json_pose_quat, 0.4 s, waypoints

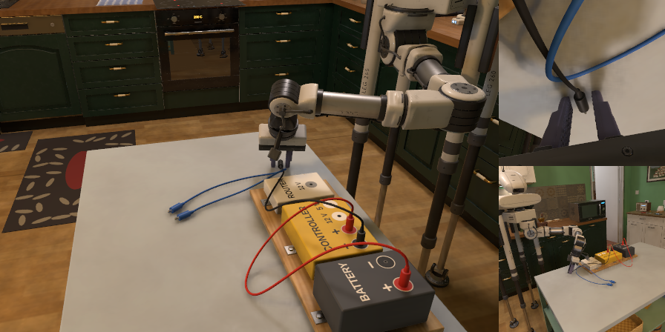R 656 -81 16, -29 -27 -92, 67 -74 0, 26. Base. Camera 1397 530 544, -62 -61 -49, -70 72 0
{"arm": {"position": [0.656, -0.081, 0.016], "rotation": [0.073, 0.915, 0.350, -0.189], "gripper": 0.026}, "base": [0.000, 0.000, 0.000]}

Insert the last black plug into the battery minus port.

{"arm": {"position": [0.655, -0.081, 0.016], "rotation": [0.071, 0.915, 0.350, -0.186], "gripper": 0.000}}
